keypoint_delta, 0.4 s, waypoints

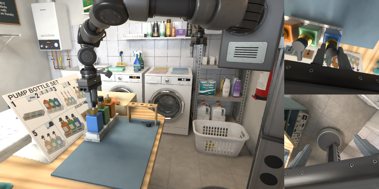R 393 122 1226, 1 100 0, 86 0 51, 110. L -223 274 702, 1 100 0, -26 0 -97, 31. Base. Camera 453, 0 32 95, 100 1 0

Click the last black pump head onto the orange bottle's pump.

R500500500 L499489500499500492504500510 B500500500
